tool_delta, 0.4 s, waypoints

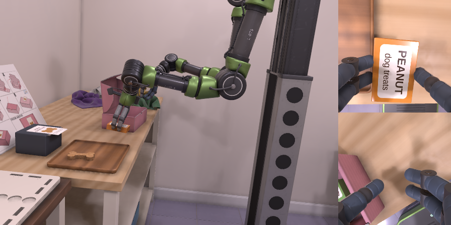R -108 301 1670, -41 91 -2, 57 27 78, 26, tips 0 -22 146, 12 21 147, -12 21 147. L -168 333 1185, -27 96 6, 13 -3 99, 47, tips 0 32 145, 12 -32 147, -12 -32 146. Base. Camera 414, 2 22 97, 100 -8 0

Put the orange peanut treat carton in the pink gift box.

R500500500500500500499t500500500i500500500m500500500 L513672480501511505485t500487497i500512498m500510498 B500500500
